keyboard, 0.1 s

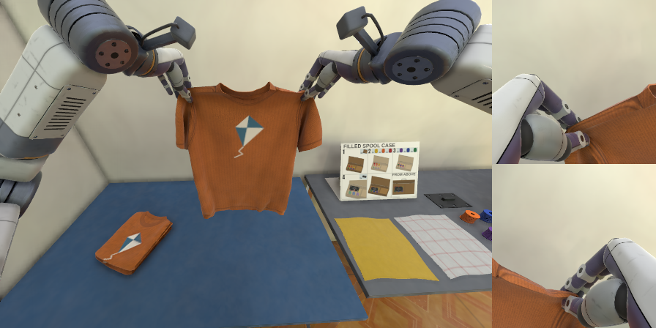R 145 98 449, -40 79 46, 1 -50 87, 0, tips 14 41 124, 22 51 126, 6 50 126, -12 47 122, -28 49 109. L -144 99 450, 14 86 49, 0 50 -87, 0, tips 17 -39 126, 20 -51 126, 8 -51 127, -13 -47 122, -28 -49 109. Base. Head 0 34. Camera 699, 0 57 82, 100 0 0

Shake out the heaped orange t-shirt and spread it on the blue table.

B -1 17 -2.3
